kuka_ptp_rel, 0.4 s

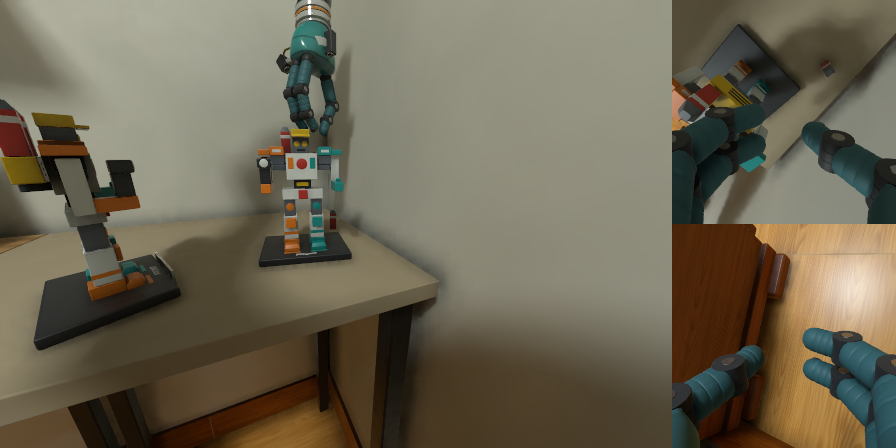R joints 41 -11 147 44 86 23 88, -127 -243 275, -62 -1 -78, 52 74 -42, 25, tips 0 -22 145, 12 21 147, -12 21 147. L joints 128 57 -81 69 -69 101 22, 590 181 988, -11 -5 -99, 94 -33 -8, 24, tips 0 21 145, 12 -21 146, -12 -20 147. Torso joints 370. Base. Head 16 17. Camera 183 26 937, 92 27 -29, 28 -96 0

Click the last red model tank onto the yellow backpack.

R: GRIP(25.7)
L: PTP_REL {A1 -3.82, A2 -5.66, A3 -4.43, A4 -4.39, A5 -5.47, A6 -9.78, A7 31.21}
